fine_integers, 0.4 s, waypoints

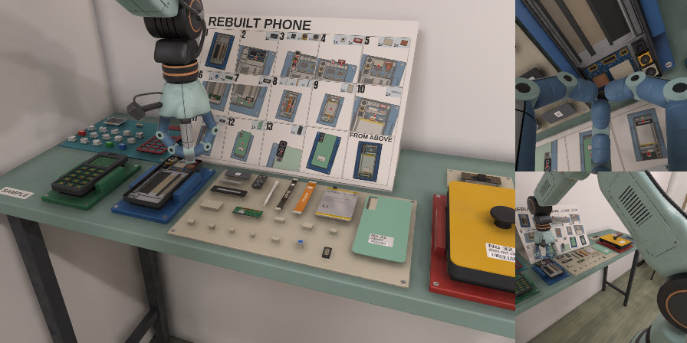R 546 73 42, 0 0 -100, 83 56 0, 9, tips 0 -12 132, 11 6 133, -11 6 132. Camera -39 -345 397, 79 38 -48, 42 -91 -2
54609,7255,4213,14717,27737,29,876,0,-1199,13237,1081,623,13251,-1105,621,13228

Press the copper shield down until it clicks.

54614,7260,3143,14710,27733,36,0,0,-492,13239,448,203,13265,-467,303,13246
